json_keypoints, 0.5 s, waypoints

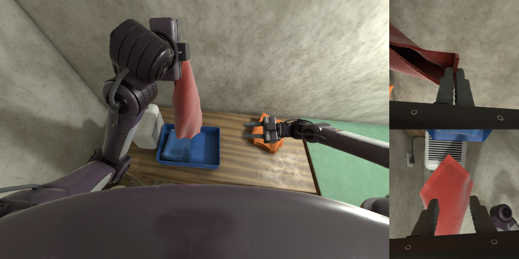R 450 -239 272, 14 96 -25, -98 11 -14, 42. L 500 38 620, 85 -17 -49, 50 0 86, 3. Base. Head 0 60. Camera 122 -3 854, 50 0 -87, 0 -100 0
{"right": {"points": [433.6, -354.2, 302.9, 481.0, -242.6, 276.6, 419.5, -236.0, 268.1]}, "left": {"points": [397.9, 58.7, 679.7, 505.7, 37.9, 630.2, 494.4, 37.8, 610.6]}, "base": [0.0, 0.0, 0.000], "head": [-0.001, 1.048]}

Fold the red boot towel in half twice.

{"right": {"points": [433.8, -353.7, 303.5, 481.1, -242.3, 276.7, 419.6, -235.7, 268.2]}, "left": {"points": [399.7, 79.5, 696.4, 508.5, 69.2, 645.8, 498.3, 68.0, 628.2]}, "base": [0.1, 0.4, 0.000], "head": [0.015, 1.042]}
